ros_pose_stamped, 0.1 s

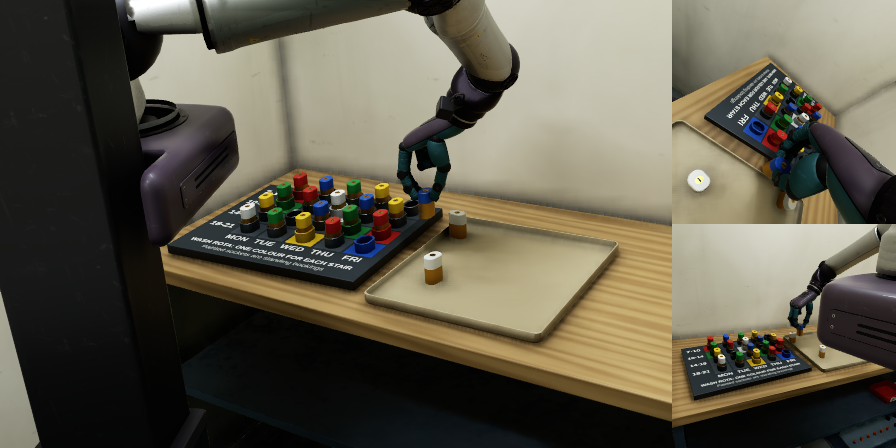R 484 -280 111, 0 0 -100, 37 93 0, 14, tips 16 33 124, 24 62 125, 6 62 125, -10 41 59, -21 39 53. Camera -842 -457 629, 90 22 -39, 20 -98 -9
pose: {position: {x: 0.4843, y: -0.2799, z: 0.1112}, orientation: {x: 0.187, y: 0.982, z: -0.001, w: 0.000}}
gripper: {position: 0.0143}
thumb: {thumb_x: 0.0157, thumb_y: 0.0328, thumb_z: 0.1237}
index: {index_x: 0.0240, index_y: 0.0624, index_z: 0.1245}
middle: {middle_x: 0.0059, middle_y: 0.0618, middle_z: 0.1249}
ring: {ring_x: -0.0098, ring_y: 0.0405, ring_z: 0.0585}
little: {little_x: -0.0211, little_y: 0.0391, little_z: 0.0532}

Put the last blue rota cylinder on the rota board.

pose: {position: {x: 0.4733, y: -0.2230, z: 0.1275}, orientation: {x: 0.179, y: 0.984, z: 0.000, w: 0.000}}
gripper: {position: 0.0000}
thumb: {thumb_x: 0.0167, thumb_y: 0.0508, thumb_z: 0.1176}
index: {index_x: 0.0226, index_y: 0.0543, index_z: 0.1220}
middle: {middle_x: 0.0053, middle_y: 0.0512, middle_z: 0.1200}
ring: {ring_x: -0.0098, ring_y: 0.0410, ring_z: 0.0575}
little: {little_x: -0.0208, little_y: 0.0396, little_z: 0.0525}
